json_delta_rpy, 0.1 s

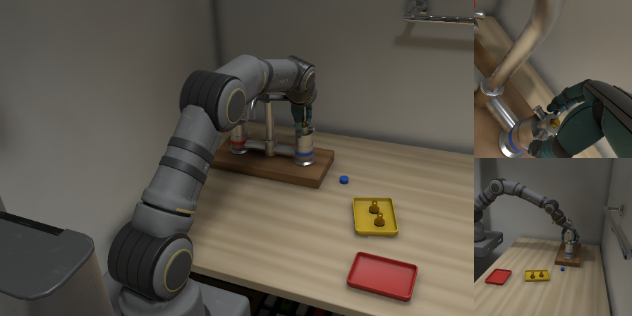R 659 -26 129, 0 0 -100, 99 15 0, 48, tips 13 10 104, 18 66 105, 3 75 106. Base. Camera -385 -404 763, 74 40 -54, 43 -90 -8

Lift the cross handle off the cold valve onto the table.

{"arm": {"position": {"x": 0.3, "y": -0.2, "z": 3.3}, "grip": 0.39, "thumb": {"thumb_x": 0.1, "thumb_y": 1.7, "thumb_z": 0.3}, "index": {"index_x": 0.0, "index_y": -1.3, "index_z": 0.2}, "middle": {"middle_x": 0.3, "middle_y": -1.5, "middle_z": -0.1}}}
